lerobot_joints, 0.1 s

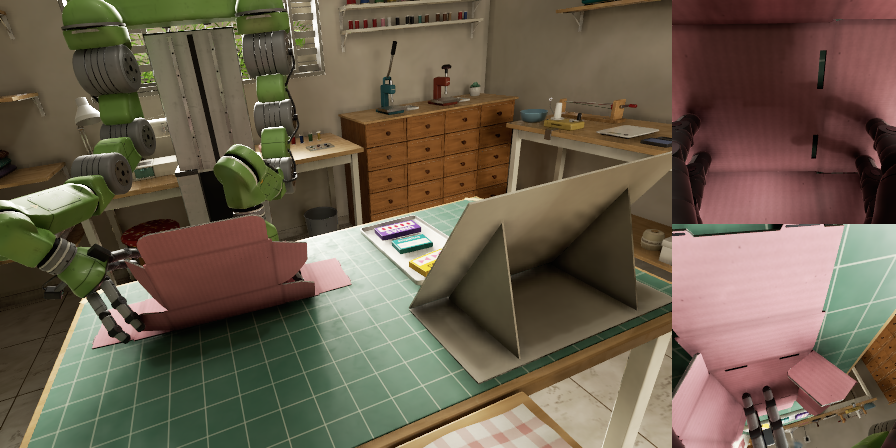R joints 13 2 59 36 143 161 -73, 486 -162 47, -24 57 -79, -97 -7 24, 126, tips 19 -101 127, 18 101 129, -18 101 129, -18 -103 128. L joints -17 10 18 89 122 143 49, 519 75 16, 11 0 -99, 1 100 1, 126, tips 19 76 146, 18 -77 145, -18 -74 147, -18 74 147. Torso joints 732. Base. Camera 1206 88 453, -89 19 -41, 25 96 -9
{"right_j1.pos": 12.8, "right_j2.pos": 1.9, "right_j3.pos": 59.4, "right_j4.pos": 36.4, "right_j5.pos": 143.0, "right_j6.pos": 160.6, "right_j7.pos": -72.9, "right_grip.pos": 100, "right_thumb_x.pos": 18.6, "right_thumb_y.pos": -100.9, "right_thumb_z.pos": 127.1, "right_index_x.pos": 18.4, "right_index_y.pos": 101.0, "right_index_z.pos": 129.4, "right_middle_x.pos": -18.4, "right_middle_y.pos": 101.2, "right_middle_z.pos": 129.3, "right_ring_x.pos": -18.4, "right_ring_y.pos": -102.8, "right_ring_z.pos": 128.1, "left_j1.pos": -16.7, "left_j2.pos": 9.9, "left_j3.pos": 18.0, "left_j4.pos": 88.7, "left_j5.pos": 121.6, "left_j6.pos": 142.9, "left_j7.pos": 49.1, "left_grip.pos": 100, "left_thumb_x.pos": 18.6, "left_thumb_y.pos": 75.7, "left_thumb_z.pos": 145.9, "left_index_x.pos": 18.4, "left_index_y.pos": -77.3, "left_index_z.pos": 145.3, "left_middle_x.pos": -18.4, "left_middle_y.pos": -73.6, "left_middle_z.pos": 147.0, "left_ring_x.pos": -18.4, "left_ring_y.pos": 74.0, "left_ring_z.pos": 147.0, "t1.pos": 731.9, "forward.pos": 0.0, "left.pos": 0.0, "turn_left.pos": 0.0}

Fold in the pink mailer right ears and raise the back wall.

{"right_j1.pos": 12.1, "right_j2.pos": -6.9, "right_j3.pos": 59.2, "right_j4.pos": 49.0, "right_j5.pos": 147.4, "right_j6.pos": 157.0, "right_j7.pos": -66.8, "right_grip.pos": 100, "right_thumb_x.pos": 18.5, "right_thumb_y.pos": -101.6, "right_thumb_z.pos": 127.2, "right_index_x.pos": 18.4, "right_index_y.pos": 102.2, "right_index_z.pos": 128.3, "right_middle_x.pos": -18.4, "right_middle_y.pos": 101.7, "right_middle_z.pos": 129.1, "right_ring_x.pos": -18.4, "right_ring_y.pos": -101.9, "right_ring_z.pos": 128.6, "left_j1.pos": -17.4, "left_j2.pos": 9.2, "left_j3.pos": 15.6, "left_j4.pos": 89.4, "left_j5.pos": 123.3, "left_j6.pos": 138.8, "left_j7.pos": 52.5, "left_grip.pos": 97, "left_thumb_x.pos": 20.4, "left_thumb_y.pos": 69.4, "left_thumb_z.pos": 148.1, "left_index_x.pos": 18.4, "left_index_y.pos": -64.3, "left_index_z.pos": 150.3, "left_middle_x.pos": -18.4, "left_middle_y.pos": -72.9, "left_middle_z.pos": 147.1, "left_ring_x.pos": -18.4, "left_ring_y.pos": 73.6, "left_ring_z.pos": 147.0, "t1.pos": 730.6, "forward.pos": 0.0, "left.pos": 0.0, "turn_left.pos": 0.0}
